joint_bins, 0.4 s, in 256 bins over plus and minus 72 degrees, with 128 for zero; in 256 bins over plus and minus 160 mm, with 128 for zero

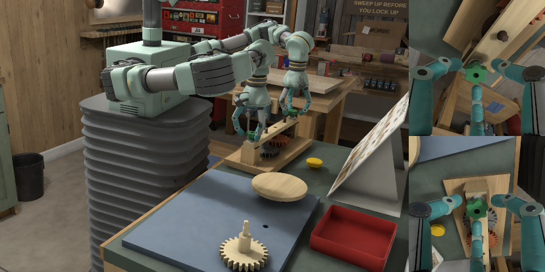R joints 104 23 -90 113 -111 110 102, 409 -50 133, 0 0 -100, -68 73 0, 49, tips 0 -33 147, 28 16 146, -28 16 147. L joints 114 48 -106 108 -108 105 -101, 468 254 133, 0 0 -100, -57 -82 0, 50, tips 0 33 146, 29 -17 146, -29 -17 146. Torso joints 332. Base. Camera 732 -1208 565, -36 86 -35, 92 40 4

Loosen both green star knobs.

126 128 131 128 125 132 161 88 128 128 128 128 128 128 128 128 128 130 127 126 128 130 126 94 89 128 128 128 128 128 128 128 128 128 128 128 128 128
